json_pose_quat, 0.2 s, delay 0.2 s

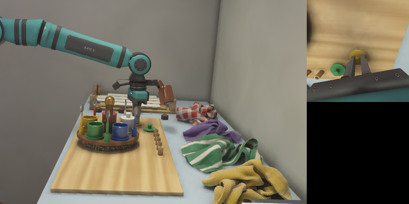R 756 110 38, 0 0 -100, -34 94 0, 16. Camera 797 -1296 428, 2 98 -22, 100 0 7
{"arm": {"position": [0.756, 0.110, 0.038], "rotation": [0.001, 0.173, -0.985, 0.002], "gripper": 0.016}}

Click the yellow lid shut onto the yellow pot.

{"arm": {"position": [0.740, 0.088, 0.104], "gripper": 0.000}}
